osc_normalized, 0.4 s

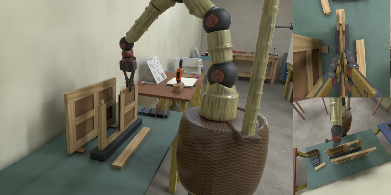R 467 -400 293, -7 -22 -97, -95 31 -1, 5. Base. Camera 349 959 627, 1 -96 -28, -100 -2 4

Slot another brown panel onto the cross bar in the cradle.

[0.003, 0.000, -0.052, 0.000, 0.000, 0.000, 1.00, 0.000, 0.000, 0.000]
